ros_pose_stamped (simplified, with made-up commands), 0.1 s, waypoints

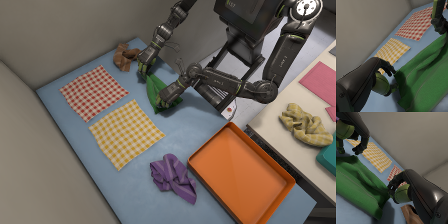R 520 -164 69, 32 0 -95, 93 17 31, 0, tips 17 45 121, 23 56 124, 6 54 123, -10 43 56, -22 42 51. L 551 31 50, 14 0 -99, -97 23 -13, 27, tips 15 -26 124, 24 -68 126, 6 -68 125, -10 -41 65, -21 -39 59. Base. Camera 869 363 830, -34 -32 -88, -76 65 5
right_pose: {position: {x: 0.5203, y: -0.1642, z: 0.0694}, orientation: {x: 0.634, y: 0.756, z: 0.104, w: 0.122}}
right_gripper: {position: 0.0000}
right_thumb: {thumb_x: 0.0167, thumb_y: 0.0448, thumb_z: 0.1212}
right_index: {index_x: 0.0233, index_y: 0.0563, index_z: 0.1242}
right_middle: {middle_x: 0.0056, middle_y: 0.0538, middle_z: 0.1231}
right_ring: {ring_x: -0.0100, ring_y: 0.0431, ring_z: 0.0559}
right_little: {little_x: -0.0218, little_y: 0.0418, little_z: 0.0511}
left_pose: {position: {x: 0.5508, y: 0.0306, z: 0.0500}, orientation: {x: -0.621, y: 0.781, z: -0.042, w: 0.053}}
left_gripper: {position: 0.0273}
left_thumb: {thumb_x: 0.0149, thumb_y: -0.0257, thumb_z: 0.1242}
left_index: {index_x: 0.0241, index_y: -0.0680, index_z: 0.1257}
left_middle: {middle_x: 0.0060, middle_y: -0.0680, middle_z: 0.1250}
left_ring: {ring_x: -0.0098, ring_y: -0.0407, ring_z: 0.0654}
left_little: {little_x: -0.0214, little_y: -0.0394, little_z: 0.0595}
base: {forward: 0.0000, left: 0.0000, turn_left: 0.000}

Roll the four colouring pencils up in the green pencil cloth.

right_pose: {position: {x: 0.5199, y: -0.1647, z: 0.0701}, orientation: {x: 0.634, y: 0.756, z: 0.104, w: 0.122}}
right_thumb: {thumb_x: 0.0168, thumb_y: 0.0510, thumb_z: 0.1188}
right_index: {index_x: 0.0223, index_y: 0.0509, index_z: 0.1222}
right_middle: {middle_x: 0.0054, middle_y: 0.0505, middle_z: 0.1213}
right_ring: {ring_x: -0.0102, ring_y: 0.0434, ring_z: 0.0557}
right_little: {little_x: -0.0211, little_y: 0.0409, little_z: 0.0520}
left_pose: {position: {x: 0.5668, y: 0.0266, z: 0.0380}, orientation: {x: -0.610, y: 0.793, z: -0.004, w: 0.006}}
left_gripper: {position: 0.0280}
left_thumb: {thumb_x: 0.0158, thumb_y: -0.0253, thumb_z: 0.1245}
left_index: {index_x: 0.0249, index_y: -0.0680, index_z: 0.1264}
left_middle: {middle_x: 0.0056, middle_y: -0.0677, middle_z: 0.1259}
left_ring: {ring_x: -0.0098, ring_y: -0.0402, ring_z: 0.0658}
left_little: {little_x: -0.0212, little_y: -0.0394, little_z: 0.0596}
base: {forward: 0.0001, left: 0.0000, turn_left: 0.000}
